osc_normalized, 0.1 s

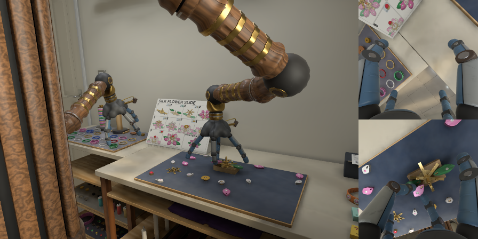R 626 -164 65, 0 0 -100, -96 -29 0, 23, tips 0 -21 178, 127 0 171, 0 21 178, -127 0 171. L 582 354 144, 34 0 -94, 0 -100 0, 195, tips 0 110 179, 110 0 179, 0 -110 179, -110 0 179. Base. Camera -298 -603 470, 81 55 -21, 55 -83 -4

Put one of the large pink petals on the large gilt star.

[0.000, 0.000, 0.000, 0.000, 0.000, 0.000, 0.92, 0.000, 0.000, 0.000, 0.000, 0.000, 0.000, 0.000, 0.016, 0.007, 0.000, 0.000, 0.000, 0.000, 0.000, 0.000, 0.000, 0.000, 0.000, -1.00, 0.000, 0.000, 0.000, 0.000, 0.000, 0.000, 0.000, 0.000, 0.000, 0.000, 0.000, 0.000, 0.000, 0.000, 0.000]
